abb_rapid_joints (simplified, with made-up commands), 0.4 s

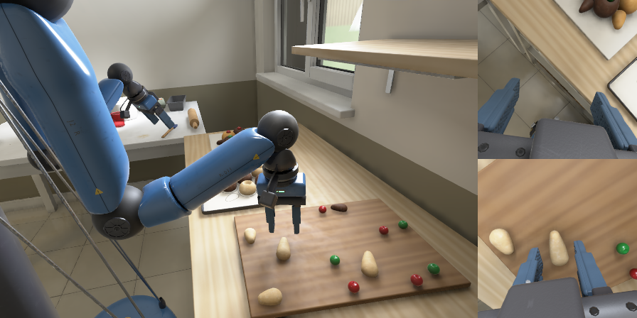R joints 29 -1 119 1 -113 -65, 382 -384 72, 7 -3 -100, 58 -81 6, 43. L joints 6 -9 140 0 -100 0, 438 251 173, 52 5 -85, 10 -100 0, 94. Torso joints 680. Base. Camera 12 -675 459, 59 68 -43, 74 -67 -6
T_ROB_R: MoveAbsJ [29.5,-1.0,118.5,0.5,-113.4,-65.2], v10, fine, tool0;
T_ROB_R: g_MoveTo 42.9;
T_ROB_L: MoveAbsJ [5.9,-8.7,140.4,0.2,-100.2,-0.2], v10, fine, tool0;
T_ROB_L: g_MoveTo 94.0;
Set_torso [679.8];
Set_base [0.0,0.0,0.0];

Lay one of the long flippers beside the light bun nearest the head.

T_ROB_R: MoveAbsJ [30.1,-1.2,118.4,-0.2,-113.3,-67.4], v20, fine, tool0;
T_ROB_L: MoveAbsJ [5.8,-8.7,140.5,0.2,-100.2,-0.2], v10, fine, tool0;
Set_base [0.0,-0.1,0.0];
